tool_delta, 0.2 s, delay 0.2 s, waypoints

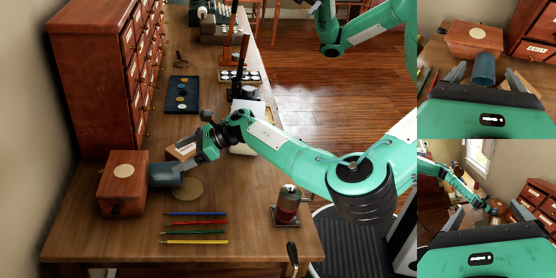R 242 268 996, -54 23 -81, -82 -37 44, 110. L -72 616 720, -85 52 0, 0 -1 100, 94. Camera 723, 1 61 79, 100 -2 0

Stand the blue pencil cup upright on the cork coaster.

R500500501 L475501558500500500500
